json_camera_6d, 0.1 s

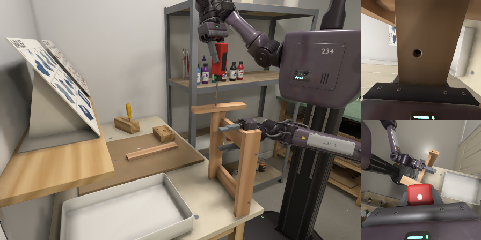R 141 -217 728, 27 96 8, -71 26 -65, 42. L 145 66 707, -95 14 -27, 3 93 36, 59. Base. Camera 574, -1 -93 -36
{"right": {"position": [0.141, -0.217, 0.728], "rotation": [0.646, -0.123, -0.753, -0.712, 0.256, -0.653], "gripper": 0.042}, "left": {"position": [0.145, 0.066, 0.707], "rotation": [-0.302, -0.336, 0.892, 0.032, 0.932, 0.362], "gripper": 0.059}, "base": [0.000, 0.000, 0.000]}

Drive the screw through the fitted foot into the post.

{"right": {"position": [0.141, -0.210, 0.730], "rotation": [0.626, -0.125, -0.770, -0.731, 0.252, -0.635], "gripper": 0.032}, "left": {"position": [0.146, 0.072, 0.712], "rotation": [-0.304, -0.322, 0.897, 0.037, 0.937, 0.348], "gripper": 0.049}, "base": [0.000, 0.000, 0.000]}
